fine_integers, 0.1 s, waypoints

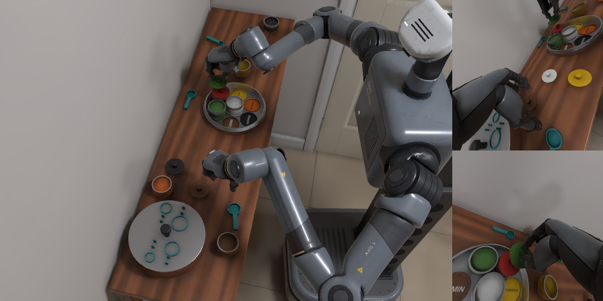R 530 -297 103, 1 -1 -100, 86 -51 2, 2, tips 15 32 123, 24 57 125, 6 44 65, -13 41 58. L 512 79 102, 1 1 -100, -70 71 0, 50, tips 17 -1 124, 28 -91 125, 6 -44 75, -13 -40 67. Base. Camera 492 737 1209, 1 -56 -83, -100 -1 0
52984,-29704,10258,27231,15409,132,197,1539,3193,12280,2436,5661,12452,560,4419,6506,-1340,4144,5785,51177,7851,10151,-11901,28952,48,5030,1672,-76,12376,2760,-9109,12504,560,-4402,7469,-1312,-4036,6661,0,0,0

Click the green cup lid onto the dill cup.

53083,-22702,9058,27243,15459,68,0,1860,4541,11831,2338,4180,11846,560,4516,6321,-1343,4261,5640,50034,17836,10151,-11777,28965,129,5124,1682,-90,12378,2749,-9131,12502,560,-4404,7481,-1314,-4035,6672,28,0,-5
